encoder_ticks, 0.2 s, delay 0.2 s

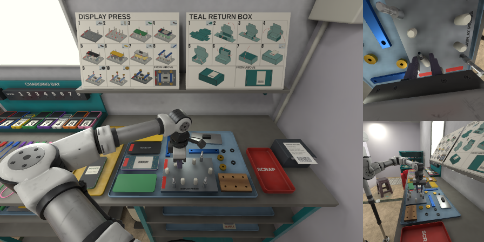R joints -63 99 91 123 83 84 30, 640 8 37, -1 0 -100, -100 0 1, 29. Torso joints 639. Base. Head 0 38. Camera 256 0 563, 79 0 -62, 0 -100 0
1332,3173,3088,3453,2991,3007,2388,29,639,0,0,2048,2048,2481

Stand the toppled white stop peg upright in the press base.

1334,3169,3095,3453,3000,3003,2387,8,639,0,0,2048,2049,2481
